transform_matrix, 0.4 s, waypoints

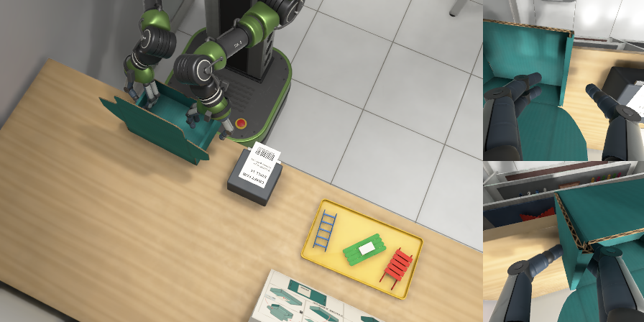R 459 -54 31, 46 18 -87, 0 98 20, 3, tips 0 -7 141, 12 13 144, -12 14 145. L 469 171 105, 17 -9 -98, 3 100 -9, 68, tips 0 44 146, 12 -41 147, -12 -42 147. Base. Camera 954 470 1489, -30 -12 -95, -43 90 2
right matrix: -0.890 0.003 0.456 0.459 0.096 0.979 0.181 -0.054 -0.446 0.205 -0.871 0.031; gripper: 0.003; thumb: 0.000 -0.007 0.141; index: 0.012 0.013 0.144; middle: -0.012 0.014 0.145
left matrix: -0.984 0.033 0.172 0.469 0.018 0.996 -0.091 0.171 -0.175 -0.086 -0.981 0.105; gripper: 0.068; thumb: 0.000 0.044 0.146; index: 0.012 -0.041 0.147; middle: -0.012 -0.042 0.147
base: 0.000 0.000 0.000

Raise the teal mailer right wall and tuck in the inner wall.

right matrix: -0.891 0.005 0.454 0.459 0.098 0.979 0.181 -0.054 -0.443 0.206 -0.872 0.029; gripper: 0.000; thumb: 0.000 0.013 0.129; index: 0.012 0.001 0.139; middle: -0.012 -0.009 0.135
left matrix: -0.977 0.173 0.120 0.472 0.086 0.847 -0.525 0.118 -0.193 -0.503 -0.842 0.132; gripper: 0.052; thumb: 0.000 0.033 0.145; index: 0.012 -0.032 0.146; middle: -0.012 -0.033 0.146
